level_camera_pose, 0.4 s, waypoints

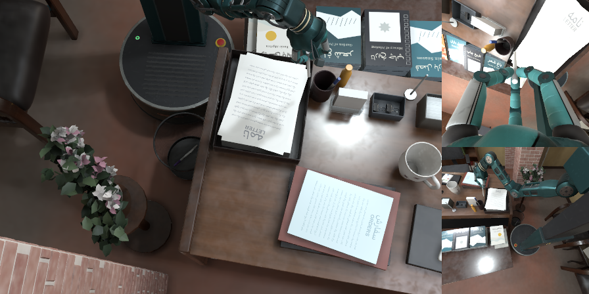R 185 1132 602, 15 99 0, -96 15 24, 5, tips 0 -12 152, 9 5 152, -9 5 152. Camera 2159, -4 96 29, 100 4 0
R546783400515599500404515524005t500500500i500500500m500500500

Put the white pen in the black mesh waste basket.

R507782400521597487412525541000t500508497i491494495m510494494
